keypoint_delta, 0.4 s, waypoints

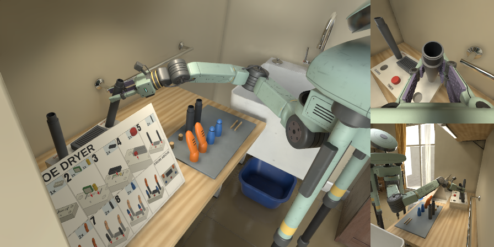R -222 507 811, -92 39 -10, -11 -1 99, 30. Base. Camera 1514, 4 61 79, 100 -6 0

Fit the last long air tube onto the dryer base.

R481486498511526531517527471 B500500500
